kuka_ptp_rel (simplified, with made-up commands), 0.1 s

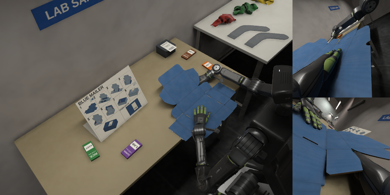R joints 48 20 -27 51 93 -69 -76, 609 -115 804, 14 42 -90, 27 85 44, 29, tips 55 105 74, 27 143 96, 5 153 102, -17 145 97, -40 123 85. L joints 10 36 -30 122 51 -51 -11, 398 61 801, 17 -32 -93, -57 74 -36, 31, tips 56 -104 75, 27 -144 96, 4 -155 99, -18 -147 95, -40 -123 85. Torso joints 369. Base. Camera -117 914 2186, 51 -40 -76, -68 -73 -7

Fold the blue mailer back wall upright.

R: PTP_REL {A1 0.74, A2 -1.12, A3 0.50, A4 -1.86, A5 0.84, A6 -0.34, A7 -1.37}
R: GRIP(29.3)
R: SET_thumb({thumb_x 0.1, thumb_y -1.1, thumb_z 1.1})
L: GRIP(16.1)
L: SET_middle({middle_x 0.0, middle_y 0.1, middle_z 1.1})
L: SET_ring({ring_x 0.0, ring_y 2.1, ring_z 1.3})
